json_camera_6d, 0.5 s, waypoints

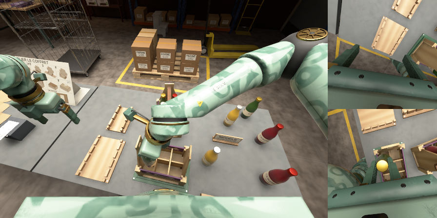R -63 126 420, -36 51 78, 21 -77 60, 27. L -381 42 457, 0 62 78, 100 0 0, 110. Base. Head 0 52. Camera 694, 0 -62 -78
{"right": {"position": [-0.063, 0.126, 0.420], "rotation": [-0.907, -0.386, -0.171, 0.214, -0.769, 0.603], "gripper": 0.027}, "left": {"position": [-0.381, 0.042, 0.457], "rotation": [0.002, -0.783, 0.622, 1.000, 0.003, 0.000], "gripper": 0.110}, "base": [0.000, 0.000, 0.000], "head": [0.000, 0.900]}

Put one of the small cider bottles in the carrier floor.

{"right": {"position": [-0.067, 0.131, 0.419], "rotation": [-0.908, -0.382, -0.173, 0.208, -0.769, 0.604], "gripper": 0.000}, "left": {"position": [-0.381, 0.041, 0.457], "rotation": [0.002, -0.783, 0.622, 1.000, 0.003, 0.000], "gripper": 0.110}, "base": [0.000, 0.000, 0.000], "head": [0.000, 0.900]}
